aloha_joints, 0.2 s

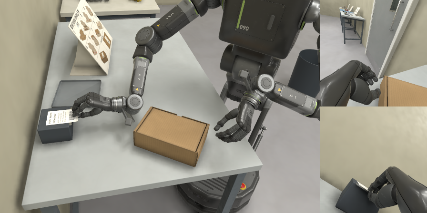R joints 47 35 -76 60 -42 -77 121, 630 -433 882, 63 -60 -50, 36 -34 87, 0, tips 15 39 124, 21 52 126, 4 52 124, -13 50 122, -28 49 110. L joints 19 30 -54 126 -15 -77 119, 429 58 925, 48 -58 -66, -77 -64 -1, 16, tips 15 -31 124, 21 -62 125, 4 -62 125, -12 -63 122, -27 -65 109. Torso joints 349. Base. Camera 1062 210 1551, -64 -40 -65, -56 83 4
[0.337, 0.521, -0.941, 2.203, -0.258, -1.345, 2.081, 0.17, 0.015, -0.031, 0.124, 0.021, -0.062, 0.125, 0.004, -0.062, 0.125, -0.012, -0.063, 0.122, -0.027, -0.065, 0.109, 0.812, 0.608, -1.331, 1.040, -0.729, -1.337, 2.119, 0.00, 0.015, 0.039, 0.124, 0.021, 0.052, 0.126, 0.004, 0.052, 0.124, -0.013, 0.050, 0.122, -0.028, 0.049, 0.110, 0.349, 0.000, 0.000, 0.000]

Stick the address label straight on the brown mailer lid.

[0.336, 0.522, -0.941, 2.205, -0.259, -1.345, 2.082, 0.18, 0.014, -0.031, 0.124, 0.021, -0.062, 0.125, 0.004, -0.062, 0.125, -0.012, -0.063, 0.122, -0.027, -0.065, 0.109, 0.807, 0.641, -1.322, 1.131, -0.716, -1.372, 2.074, 0.00, 0.017, 0.055, 0.118, 0.020, 0.040, 0.121, 0.004, 0.050, 0.123, -0.012, 0.045, 0.121, -0.028, 0.050, 0.110, 0.349, 0.000, 0.000, 0.000]
